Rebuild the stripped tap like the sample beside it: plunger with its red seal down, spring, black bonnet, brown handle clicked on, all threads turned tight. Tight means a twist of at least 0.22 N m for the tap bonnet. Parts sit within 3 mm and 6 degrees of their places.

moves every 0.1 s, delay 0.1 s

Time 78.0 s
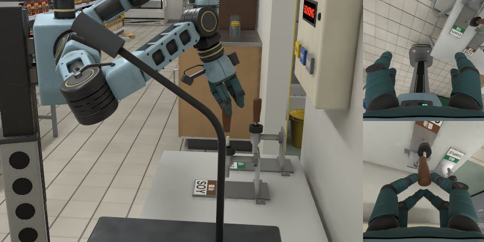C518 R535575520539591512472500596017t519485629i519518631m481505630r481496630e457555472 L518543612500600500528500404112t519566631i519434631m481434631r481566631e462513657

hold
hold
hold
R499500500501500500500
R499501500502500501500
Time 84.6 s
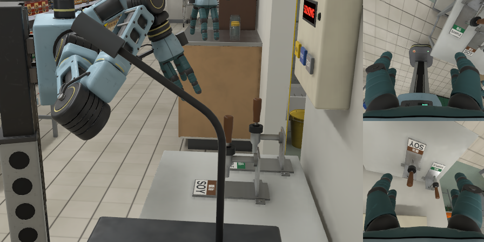C518 R503564526539592511474499596112t518434631i519566631m481566631r481434631e451564472 L518543612500600500528500404112t519566631i519434631m481434631r481566631e462513657

hold
hold
hold
hold
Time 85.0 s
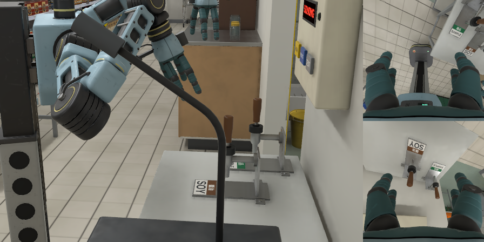C518 R503564526539592511474499596112t518434631i519566631m481566631r481434631e451564472 L518543612500600500528500404112t519566631i519434631m481434631r481566631e462513657

hold
hold
hold
hold
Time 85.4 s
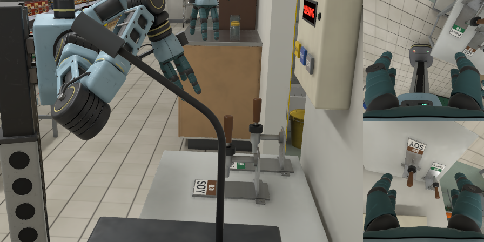C518 R503564526539592511474499596112t518434631i519566631m481566631r481434631e451564472 L518543612500600500528500404112t519566631i519434631m481434631r481566631e462513657

done
